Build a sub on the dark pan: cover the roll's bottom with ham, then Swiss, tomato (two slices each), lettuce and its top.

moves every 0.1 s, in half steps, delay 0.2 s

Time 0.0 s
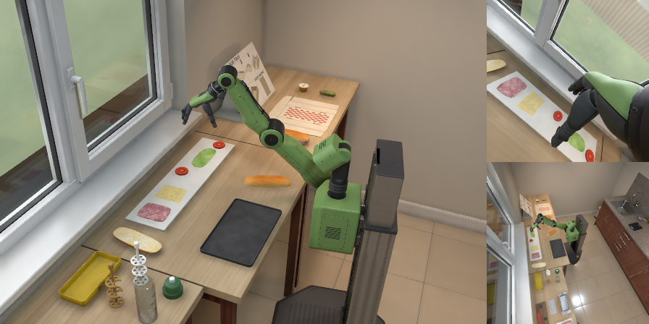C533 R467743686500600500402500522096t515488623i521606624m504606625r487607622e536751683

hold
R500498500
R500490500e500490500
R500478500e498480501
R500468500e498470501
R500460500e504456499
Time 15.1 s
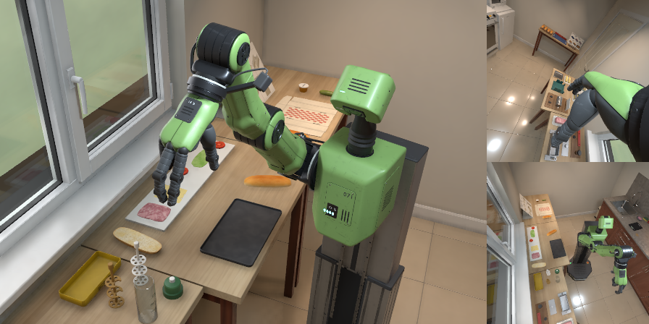C533 R484626427500600500441500419096t515488623i524605624m506606625r490540568e514634490

R436526488482496509500t500503501i500497501m500498500r500500499
R420540492479498512500i500501500m500498500r500500501
R419550500478500517500r500500501
R424562514477502519500
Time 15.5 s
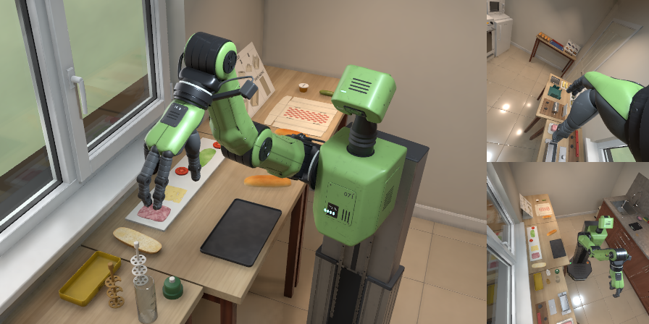C533 R475629425495599491443490418093t515493625i524600626m506603626r490540565e507643486

R434570525478504521500
R445582536481506522500
R455588545484508521500
R466594551487510518500
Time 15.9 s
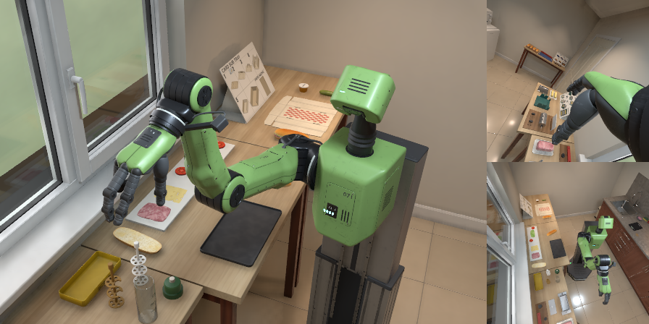C533 R461641427483596477444472422096t515491624i524602625m506603626r490540566e494669480

R474592557489510517500
R482590565491512516500
R487586573490514514500
R492582580490518512500
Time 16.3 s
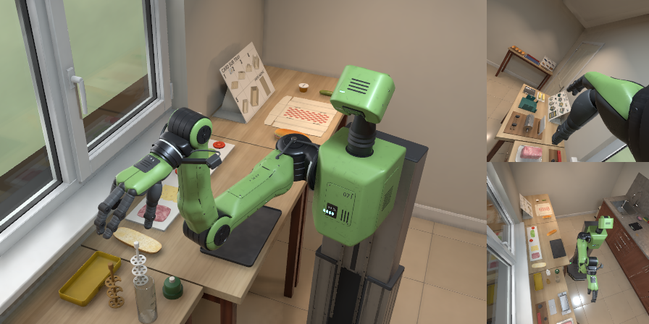C533 R452660437468590469445456429096t515491624i524602625m506603626r490540566e486698483

R493576584492518512500
R492572586492520512500
R488570588492522514500
R482568588492524514500
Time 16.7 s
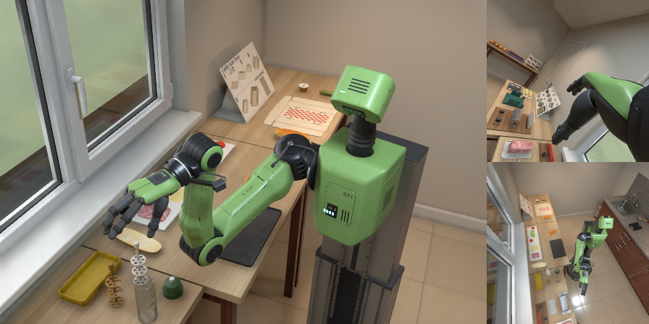C533 R450678455454582467442444441096t515491624i524602625m506603626r490540566e482721494

R477570586493524515500
R473572583496522517500
R471574575498516518500
R469574561501508519500
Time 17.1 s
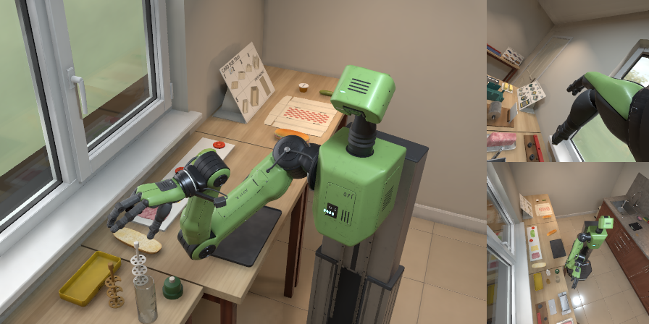C533 R446693473440575471440434454096t515491624i524602625m506603626r490540566e478739518

R468574546504498518500
R463576527506486515500
R454576509508476510500
R447576494510470503500
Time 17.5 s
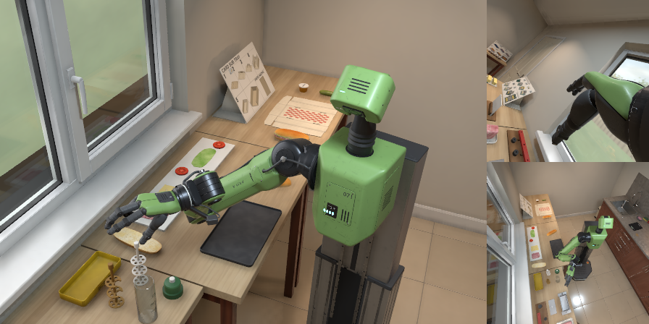C533 R439708485430566474448427455096t515491624i524602625m506602626r490540566e475743559

R440574488511468496500
R429572493511468489500
R420566504511470485500
R413560520510474481500
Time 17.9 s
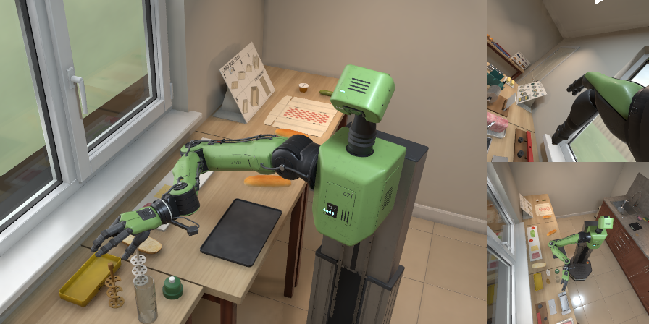C533 R429721484434566466459429442096t515491624i524602625m506602626r490540566e473719589

R410554534509478479500
R413550548509482479500
R418548561512486481500
R427546572512488481500
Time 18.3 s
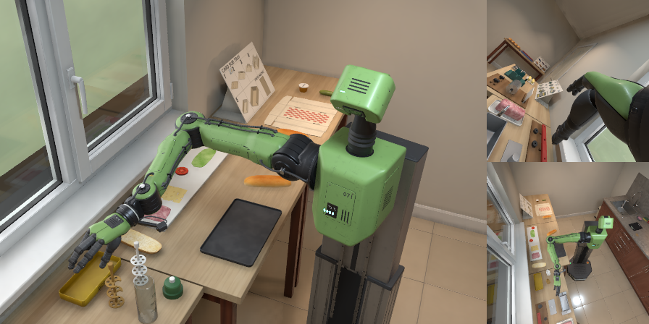C533 R410736488452578460463440429096t515491624i524602625m506602626r490540566e469697592

R437542581509490479500
R446540589509494479500
R453538592510496481500
R464536597509496484500
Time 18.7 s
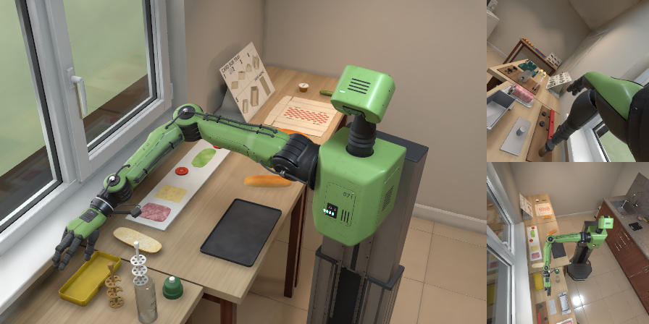C533 R396746504467586462462451422096t515491624i524602625m506602626r490540566e468690590

R471536600509496484500
R481538603509498484500
R489536602510500486500
R494534605508500486500
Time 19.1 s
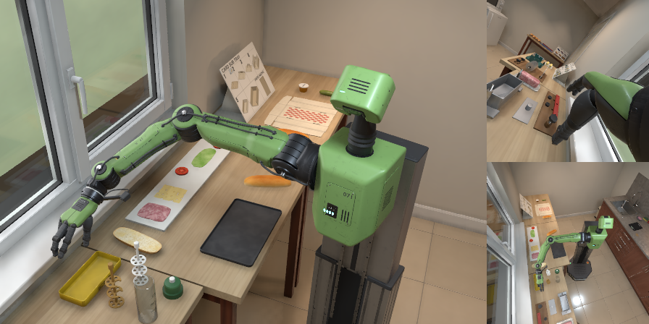C533 R390753522477591466459459418096t515491624i524602625m506602626r490540566e468690590

R501530604508500488500
R506530607508500488500
R510526607508502488500
R512520607507502491500
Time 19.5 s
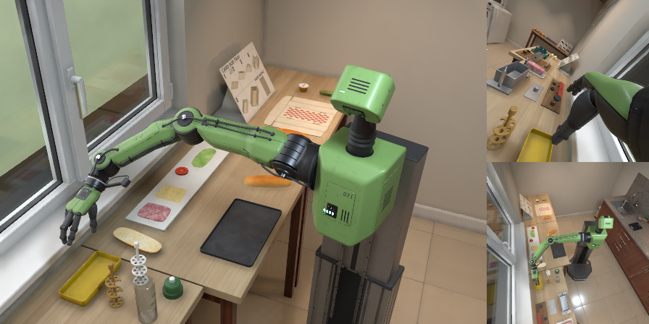C533 R389761547487595471456469416096t515491624i524602625m506602626r490540566e468693591

R513512608509502495500
R513508608512500498500
R512508607516502503500
R510524601520502507500
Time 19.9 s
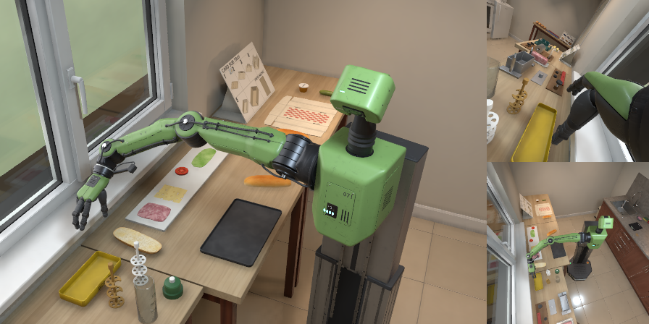C533 R392764567492597476453475415096t515491624i524602625m506602626r490540566e470697593

R512542589522504509500
R524562570520504503500
R540578555514506497500
R550584548511506494500
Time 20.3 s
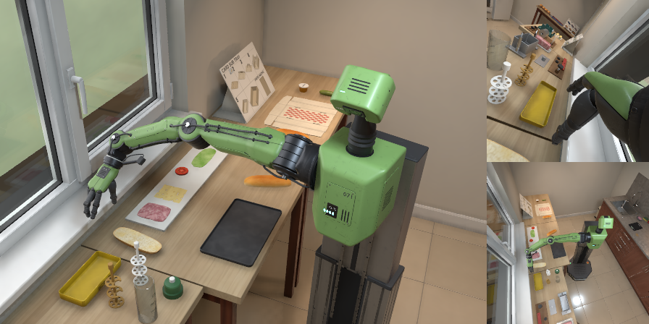C533 R394769588488599488452484414096t515491624i524602625m506602626r490540566e472700596

R557584543511506494500
R554580531511504494500
R552576519509502496500
R550572509508500499500
